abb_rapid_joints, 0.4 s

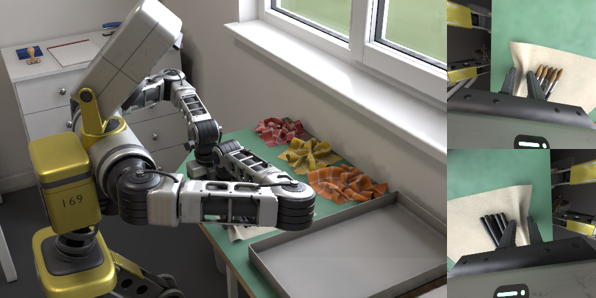R joints 85 33 -97 127 81 -85 5, 307 -81 13, 0 0 -100, -100 1 0, 24. L joints 84 27 -96 123 81 -86 6, 308 49 13, 0 0 -100, 100 -2 0, 24. Torso joints 300. Base. Camera -151 -1078 875, 35 79 -50, 90 -44 -5
T_ROB_R: MoveAbsJ [85.4,33.3,-96.9,126.8,81.4,-84.7,4.7], vmax, fine, tool0;
T_ROB_R: g_MoveTo 24.2;
T_ROB_L: MoveAbsJ [84.4,26.5,-95.7,122.9,81.5,-85.6,6.1], vmax, fine, tool0;
T_ROB_L: g_MoveTo 24.2;
Set_torso [300.4];
Set_base [0.0,0.0,0.0];

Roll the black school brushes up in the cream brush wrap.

T_ROB_R: MoveAbsJ [85.2,33.3,-97.1,126.7,81.1,-84.6,4.6], vmax, fine, tool0;
T_ROB_R: g_MoveTo 24.1;
T_ROB_L: MoveAbsJ [84.3,26.5,-95.9,122.8,81.2,-85.6,6.0], vmax, fine, tool0;
T_ROB_L: g_MoveTo 24.1;
